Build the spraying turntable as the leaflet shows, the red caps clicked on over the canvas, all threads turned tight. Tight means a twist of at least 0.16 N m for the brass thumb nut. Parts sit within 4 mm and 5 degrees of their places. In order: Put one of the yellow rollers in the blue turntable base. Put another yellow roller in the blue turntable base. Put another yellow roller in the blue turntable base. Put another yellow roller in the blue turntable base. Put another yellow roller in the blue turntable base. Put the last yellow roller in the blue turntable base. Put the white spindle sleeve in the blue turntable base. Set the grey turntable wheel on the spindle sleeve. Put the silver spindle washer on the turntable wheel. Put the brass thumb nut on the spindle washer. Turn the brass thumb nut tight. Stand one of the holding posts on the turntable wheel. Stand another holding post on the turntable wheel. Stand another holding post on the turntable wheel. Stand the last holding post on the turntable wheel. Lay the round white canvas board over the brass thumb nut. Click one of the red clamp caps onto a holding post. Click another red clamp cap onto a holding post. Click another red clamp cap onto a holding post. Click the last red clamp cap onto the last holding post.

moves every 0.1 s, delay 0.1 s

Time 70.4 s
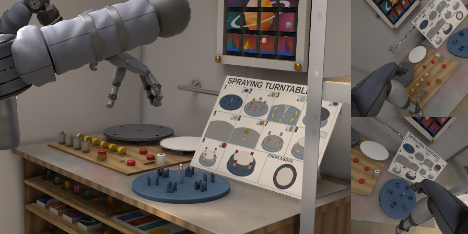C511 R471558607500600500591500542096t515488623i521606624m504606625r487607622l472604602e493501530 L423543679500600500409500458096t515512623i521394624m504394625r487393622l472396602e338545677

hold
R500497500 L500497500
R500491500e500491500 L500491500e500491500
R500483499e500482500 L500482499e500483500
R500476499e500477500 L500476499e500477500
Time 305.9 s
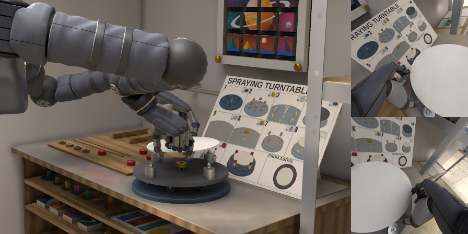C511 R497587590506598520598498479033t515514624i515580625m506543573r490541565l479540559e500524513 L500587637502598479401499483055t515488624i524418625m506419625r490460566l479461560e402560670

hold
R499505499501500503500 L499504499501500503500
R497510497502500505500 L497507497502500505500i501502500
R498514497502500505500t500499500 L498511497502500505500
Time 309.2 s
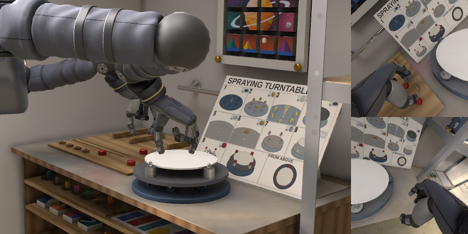C511 R499577565497599513599501515035t515512624i515581625m506543575r490540566l478539560e499513481 L473586655500600493413496450041t515481624i524425625m506425625r490460565l478461559e381553678

R503500475496484498500 L479528509504487501500i500499500m500499500
R504500475495484498500 L489533504504491501500l500500501
R505500475495484498500 L496529501502495501500e496508494
R505500473496484498500 L499519501
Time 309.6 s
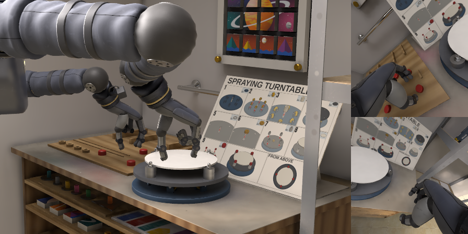C511 R501577554498600505592500539036t515512624i515581625m506543575r490540566l478539559e493509466 L465599658500600499423499436042t515482624i524425625m506425625r490460566l479461560e372555677

R505500470496485498500 L500509501
R504500469497487499500
R503499474498493500500
R503500481499498500500
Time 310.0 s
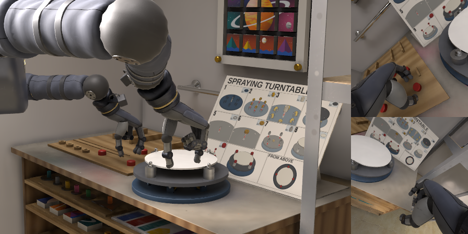C511 R503577541500600500582500557036t515512624i515581625m506543575r490540566l478539559e483507450 L465602659500600499424499435042t515482624i524425625m506425625r490460566l478461560e371556676

R502500491 L500500500
hold
R500500500
hold
L500501500
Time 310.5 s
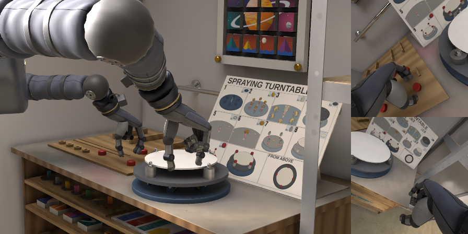C511 R503577537500600500582500557036t515512624i515581625m506543575r490540566l478539559e478507445 L465602659500600499424499435042t515482624i524425625m506425625r490460566l478461560e371556676

L502508500t500495500i500502500m500502500r500500499l501500499
L504515500t500498500r500499500l501500500
L503517499t500496500l500500499
L500514500t500501500r500500501l500500501
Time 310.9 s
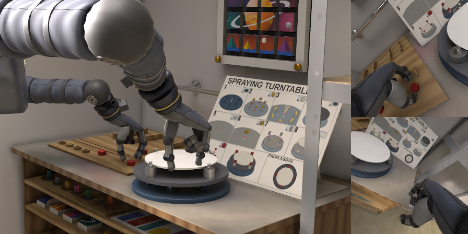C511 R503577537500600500582500557036t515512624i515581625m506543575r490540566l478539559e478507445 L466607659499600499424499435038t515479624i524427625m506426625r490460566l479461560e372558675

L499508500l500500501
Ll501500500
hold
Lt500497500i500503500m500503500l500500499
Lt500496500i500504500m500504500
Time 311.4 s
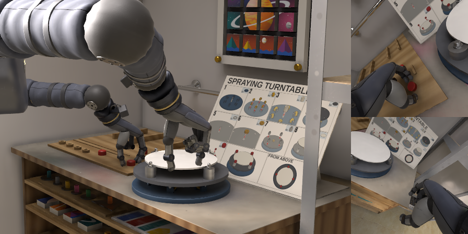C511 R503577537500600500582500557036t515512624i515581625m506543575r490540566l478539559e478507445 L466610659500600499424499435038t515480624i524427625m506427625r490460567l479461560e371559674

Lt500496500i500504500m500504500
Lt500496500i500504500m500504500
Lt500497500i500504500m500504500
Lt500497500i500505500m500504500
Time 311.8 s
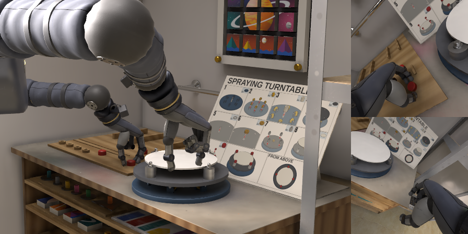C511 R503577537500600500582500557036t515512624i515581625m506543575r490540566l478539559e478507445 L466610659500600499424499435029t515475624i524431625m506431625r490460567l479461559e371559674

Lt500497500i500505500m500504500
Lt500496500i500505500m500504500
Lt500496500i500505500m500504500
Lt500499500i500501500m501500500
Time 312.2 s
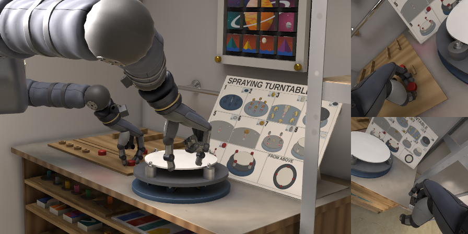C511 R503577537500600500582500557036t515512624i515581625m506543575r490540566l478539559e478507445 L466609659500600499424499435021t515472624i524436626m506436625r490460567l479461559e371559674

Lt500495499i499502499m500501499r500500499
Lt501491497i499504498m500503498r500500497l500500498
L500499500t501488497i499505498m500505498l501500497
L500493500t501490497r500500497
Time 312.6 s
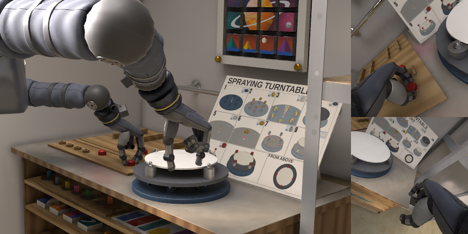C511 R503577537500600500582500557036t515512624i515581625m506543575r490540566l478539559e478507445 L466610659500600499424499435020t515471624i524436625m506437625r490460565l479461559e371559674

L501484500t501490498i499506499m500505499r500500497l501499497
L501472500r500500497
L503462497r500500497l500500498
L508459490r500500497l500500498
